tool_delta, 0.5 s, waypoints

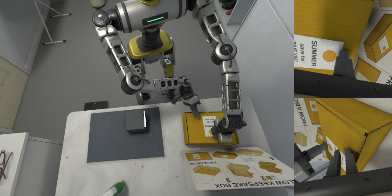R 214 809 234, 40 56 -72, -27 83 49, 11. L 296 811 118, 0 99 -13, -2 -13 -99, 0. Base. Camera 910, -8 91 40, 100 8 0

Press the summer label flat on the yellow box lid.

R500505505499500500502 L501448496 B500500500
